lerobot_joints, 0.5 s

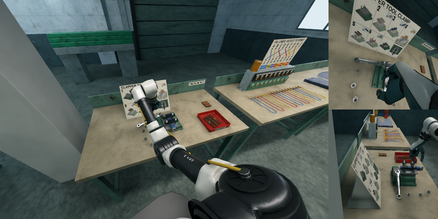R joints 45 1 79 -12 -108 30, 568 -268 1072, -25 17 -95, 76 -57 -30, 17, tips 15 24 124, 15 69 125, 6 43 74, -10 40 66, -21 39 59. Torso joints 456. Base. Camera 65 -49 1568, 64 -41 -65, -53 -85 0
{"j1.pos": 45.0, "j2.pos": 1.2, "j3.pos": 79.1, "j4.pos": -11.8, "j5.pos": -107.9, "j6.pos": 30.5, "grip.pos": 18, "thumb_x.pos": 14.5, "thumb_y.pos": 24.4, "thumb_z.pos": 124.1, "index_x.pos": 15.5, "index_y.pos": 69.1, "index_z.pos": 125.4, "middle_x.pos": 6.4, "middle_y.pos": 43.4, "middle_z.pos": 74.4, "ring_x.pos": -10.2, "ring_y.pos": 40.5, "ring_z.pos": 66.2, "little_x.pos": -21.2, "little_y.pos": 39.3, "little_z.pos": 59.4, "t1.pos": 456.0, "forward.pos": 0.0, "left.pos": 0.0, "turn_left.pos": 0.0}

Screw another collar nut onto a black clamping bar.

{"j1.pos": 39.0, "j2.pos": 0.5, "j3.pos": 87.1, "j4.pos": -0.9, "j5.pos": -103.4, "j6.pos": 3.7, "grip.pos": 18, "thumb_x.pos": 14.2, "thumb_y.pos": 24.0, "thumb_z.pos": 124.1, "index_x.pos": 15.5, "index_y.pos": 69.1, "index_z.pos": 125.5, "middle_x.pos": 6.4, "middle_y.pos": 43.7, "middle_z.pos": 73.8, "ring_x.pos": -10.2, "ring_y.pos": 40.5, "ring_z.pos": 66.2, "little_x.pos": -21.6, "little_y.pos": 39.4, "little_z.pos": 58.9, "t1.pos": 456.1, "forward.pos": 0.0, "left.pos": 0.1, "turn_left.pos": 0.0}
